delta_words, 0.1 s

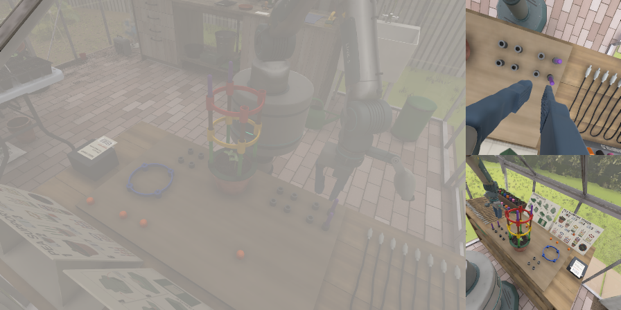R 290 550 480, 0 100 2, 86 1 -50, 21. Base. Camera 1533, 3 66 75, 100 -4 0

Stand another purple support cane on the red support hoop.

R right 19 down 32 near 16 tipnear 1 B500500500
